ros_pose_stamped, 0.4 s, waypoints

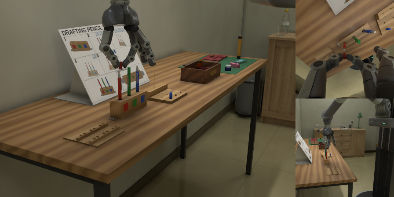R 504 -271 189, -1 0 -100, -89 -46 1, 5, tips 0 -16 176, 30 94 176, 0 13 178, -30 95 176. Base. Camera 361 893 417, 5 -96 -29, -100 -5 1
pose: {position: {x: 0.5043, y: -0.2711, z: 0.1894}, orientation: {x: 0.854, y: -0.520, z: -0.002, w: 0.002}}
gripper: {position: 0.0054}
thumb: {thumb_x: 0.0000, thumb_y: -0.0157, thumb_z: 0.1758}
index: {index_x: 0.0303, index_y: 0.0943, index_z: 0.1759}
middle: {middle_x: 0.0000, middle_y: 0.0130, middle_z: 0.1777}
ring: {ring_x: -0.0303, ring_y: 0.0952, ring_z: 0.1759}
base: {forward: 0.0000, left: 0.0000, turn_left: 0.000}

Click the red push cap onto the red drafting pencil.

pose: {position: {x: 0.5060, y: -0.2732, z: 0.1887}, orientation: {x: 0.854, y: -0.520, z: 0.000, w: 0.007}}
gripper: {position: 0.0000}
thumb: {thumb_x: 0.0000, thumb_y: -0.0037, thumb_z: 0.1708}
index: {index_x: 0.0303, index_y: 0.0963, index_z: 0.1754}
middle: {middle_x: 0.0000, middle_y: -0.0045, middle_z: 0.1702}
ring: {ring_x: -0.0303, ring_y: 0.0960, ring_z: 0.1754}
base: {forward: 0.0001, left: 0.0000, turn_left: 0.000}
